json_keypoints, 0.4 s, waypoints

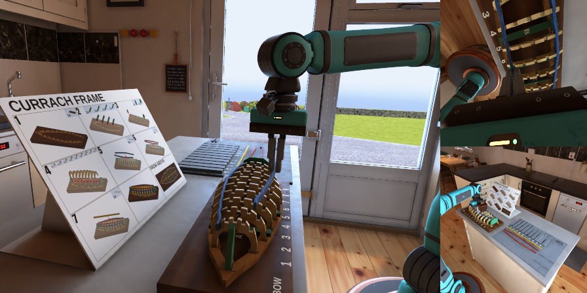R 550 211 126, 0 0 -100, 99 -11 0, 4. Camera 573 828 309, 15 -96 -23, -99 -16 3
{"arm": {"points": [549.8, 211.8, 245.7, 537.9, 212.7, 125.7, 561.5, 210.0, 125.7]}}

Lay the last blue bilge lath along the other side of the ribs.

{"arm": {"points": [553.3, 233.6, 227.1, 543.2, 234.6, 107.1, 563.0, 232.1, 107.1]}}
